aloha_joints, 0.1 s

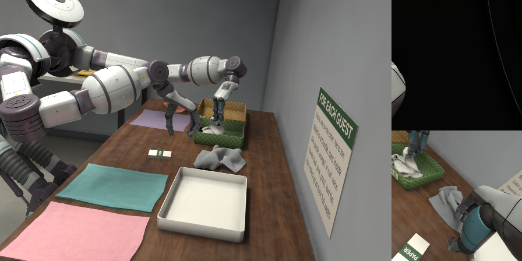R joints 108 58 -60 108 68 -74 28, 791 -261 931, 0 -1 -100, 95 31 0, 49, tips 21 23 153, 30 93 154, 6 93 154. L joints 114 17 -54 48 96 -97 -74, 915 72 904, 0 0 -100, 26 97 0, 0, tips 21 -52 154, 33 -67 156, 6 -56 152. Torso joints 291. Base. Camera 982 -1565 1402, -10 94 -33, 99 13 9
[1.992, 0.291, -0.939, 0.839, 1.670, -1.699, -1.293, 0.00, 0.021, -0.052, 0.154, 0.033, -0.067, 0.156, 0.006, -0.056, 0.152, 1.886, 1.010, -1.055, 1.878, 1.181, -1.291, 0.496, 0.42, 0.021, 0.023, 0.153, 0.030, 0.093, 0.154, 0.006, 0.093, 0.154, 0.291, 0.000, 0.000, 0.000]

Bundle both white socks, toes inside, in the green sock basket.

[1.978, 0.312, -0.932, 0.883, 1.675, -1.701, -1.270, 0.00, 0.025, -0.086, 0.139, 0.028, -0.041, 0.145, 0.007, -0.050, 0.149, 1.886, 1.010, -1.055, 1.878, 1.181, -1.292, 0.496, 0.42, 0.022, 0.023, 0.153, 0.030, 0.093, 0.154, 0.006, 0.093, 0.155, 0.291, 0.000, 0.000, 0.000]
